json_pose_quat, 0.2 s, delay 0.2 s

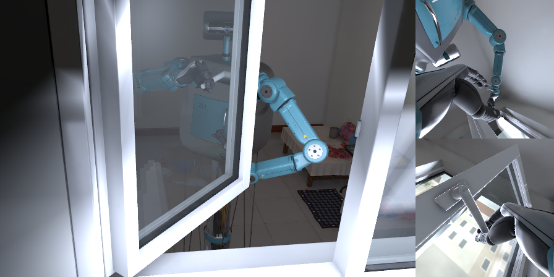R 501 272 1754, 35 87 -34, 9 33 94, 0, tips 16 35 126, 21 51 126, 4 50 125. L 294 179 1453, 89 3 46, 34 62 -71, 70, tips 15 -4 124, 21 -89 126, 4 -89 125. Camera 1508 992 2120, -75 -53 -40, -59 80 4
{"right": {"position": [0.501, 0.272, 1.754], "rotation": [0.121, 0.138, 0.806, 0.563], "gripper": 0.000, "thumb": [0.016, 0.035, 0.126], "index": [0.021, 0.051, 0.126], "middle": [0.004, 0.050, 0.125]}, "left": {"position": [0.294, 0.179, 1.453], "rotation": [0.772, -0.240, 0.460, -0.366], "gripper": 0.070, "thumb": [0.015, -0.004, 0.124], "index": [0.021, -0.089, 0.126], "middle": [0.004, -0.089, 0.125]}}

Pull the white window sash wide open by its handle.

{"right": {"position": [0.509, 0.212, 1.782], "rotation": [0.144, 0.091, 0.784, 0.598], "thumb": [0.020, 0.071, 0.107], "index": [0.018, 0.027, 0.114], "middle": [0.005, 0.040, 0.119]}, "left": {"position": [0.294, 0.178, 1.454], "gripper": 0.071, "index": [0.021, -0.090, 0.126], "middle": [0.004, -0.090, 0.125]}}
